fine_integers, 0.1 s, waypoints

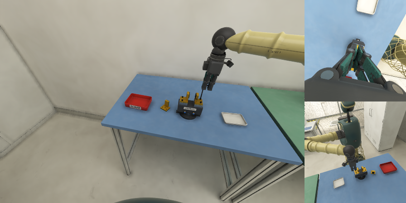R 722 -227 202, 1 1 -100, -99 16 -1, 4. Base. Camera 135 8 549, 78 8 -63, 10 -99 0
72246,-22729,20160,-20273,23858,-19,403,0,0,0

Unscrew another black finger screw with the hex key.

72628,-22798,19825,-23211,21088,-68,0,-7,1,-3
